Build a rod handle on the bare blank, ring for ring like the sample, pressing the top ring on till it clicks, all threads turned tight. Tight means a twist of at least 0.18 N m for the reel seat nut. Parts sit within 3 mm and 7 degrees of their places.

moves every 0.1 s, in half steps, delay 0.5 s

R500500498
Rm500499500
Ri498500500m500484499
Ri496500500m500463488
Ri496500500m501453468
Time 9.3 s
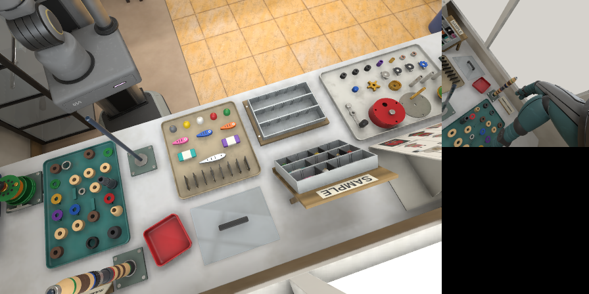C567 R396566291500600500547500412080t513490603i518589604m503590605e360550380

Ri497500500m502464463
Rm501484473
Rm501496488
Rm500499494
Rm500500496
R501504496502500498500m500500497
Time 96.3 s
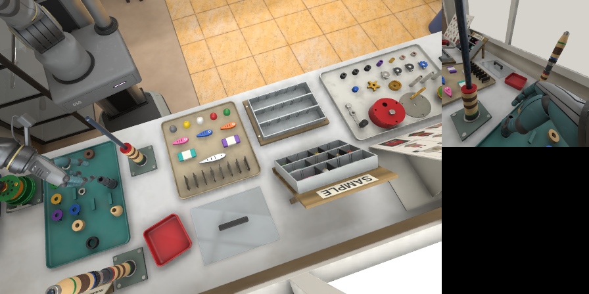C567 R405639286540586530560500420017t513518605i513560605m505536562e378559357

hold
R505504503
R512510508
R519520513
R521528514
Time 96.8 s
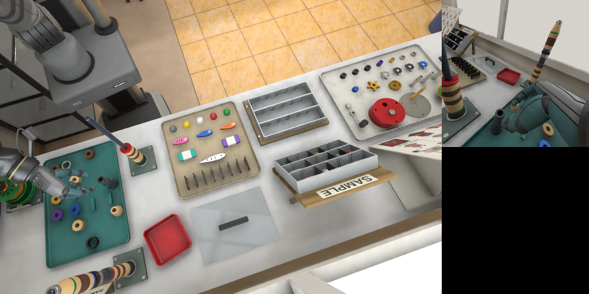C567 R403644281542587527556499417017t513518605i513560605m505536562e380562353

R518530511
R511528506t500503500i500497500
R505520503t500506500i500495500
R502514502
Rt500505500i500495500
R500500500t500504500i500495500
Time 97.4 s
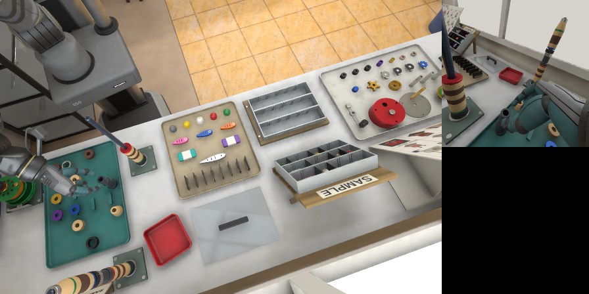C567 R406647283542587527556499417017t513518605i513560605m505536562e381562353

R500484498t500505500i500495500
R500462500t500503499i500497499
R507428507500496500500t501509497i501491497m500500498
R515396515502492500500t501515495i502486495m500500497
R525372524502488500500t501516494i502484494
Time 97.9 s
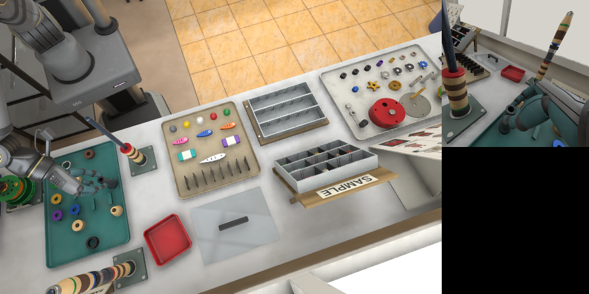C567 R407650284542587527556499417009t513524605i513555606m505536562e382563352

R530362529500486500500t501516494m500500497
R534358530500484500500t501516495m500500497
R535356532500482500500
R532354528502482500500m500500497
R527352523502482500500
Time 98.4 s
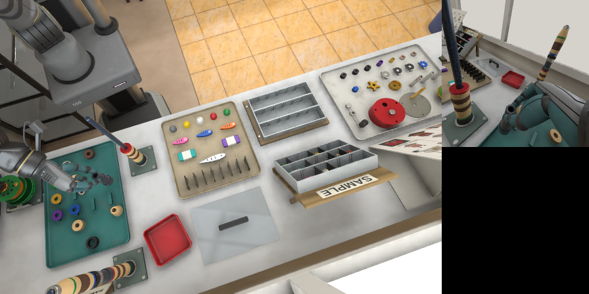C567 R409639285541587528557500418006t513526604i513553605m505536560e380560356

R520350518500482500500
R515350513500482500500m500500498
R513354512500482500500e513504493
R515364513500482500500
R532394528500484500500m500501498
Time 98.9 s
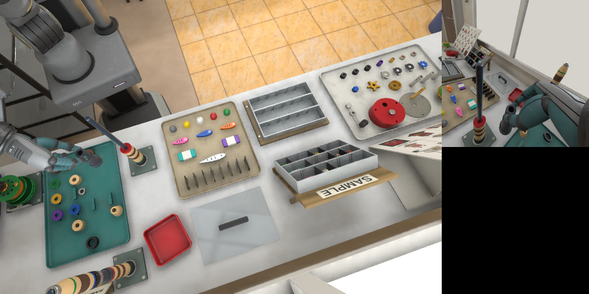C567 R415612291538587533566500425005t513526604i513553605m505537556e371553368

R547430544
R552466549
R545490544
R530502529
R517504515
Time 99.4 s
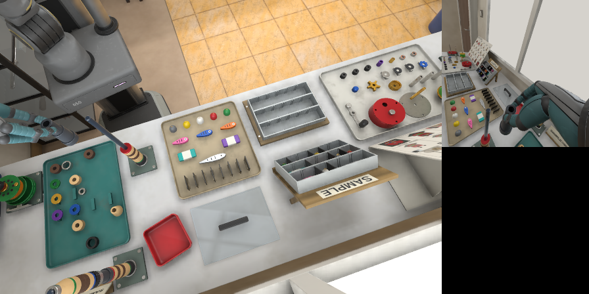C567 R418584294533587537574500433005t513526604i513553605m505537554e370552369

R507502505502500500500
hold
hold
hold
hold
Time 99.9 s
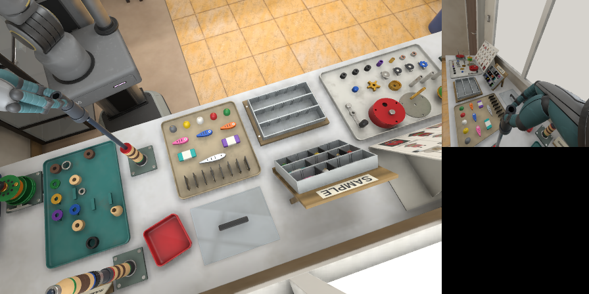C567 R426578302532587538576500435006t513526604i513553605m505538552e368551373

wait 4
R498506498500500498500
R498512498499500496500
R498518498
R498524498
R498532498
R500542498
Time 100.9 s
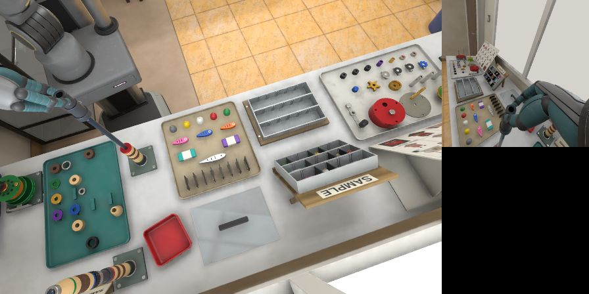C567 R427578302532587538576500435006t513526604i513553605m505538552e368551373

R500558498
R500574498
R498586498
R498594498
R498604498
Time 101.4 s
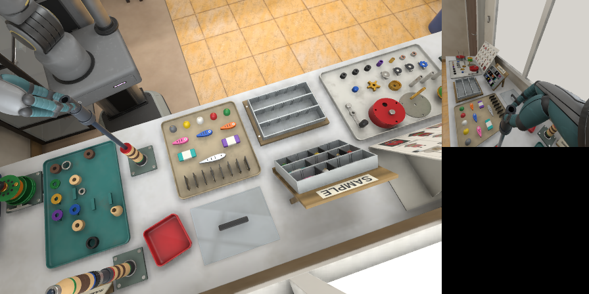C567 R427582302534586538576499436006t513526604i513553605m505538552e367551373

R500612498
R500618498
R500614498
R498592498
R498566498
